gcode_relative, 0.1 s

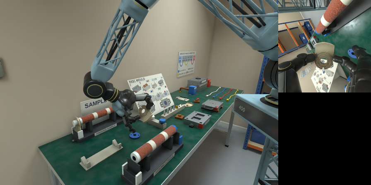R 548 -177 182, -66 -44 -61, 67 1 -74, 49, tips 0 -39 160, 30 95 176, 0 34 161, -30 95 176. Base. Camera 542 486 482, 4 -96 -28, -100 -4 0

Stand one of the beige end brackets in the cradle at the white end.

G91 G1 X8.4 Y14.1 Z0.4 A-3.9 B-1.0 C-1.1 S34.0
